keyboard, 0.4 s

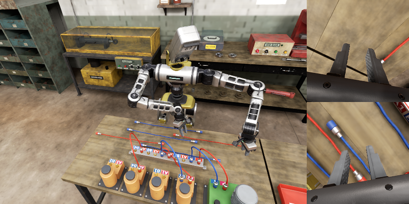R 164 933 820, 23 95 -22, -68 -1 -74, 29. L 514 922 645, 16 99 2, -11 0 99, 29. Base. Camera 1838, -3 62 79, 100 6 0

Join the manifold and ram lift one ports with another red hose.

R> a26 f27 w40 i13 q15 j19 L> d56 f32 w70 e12 l24
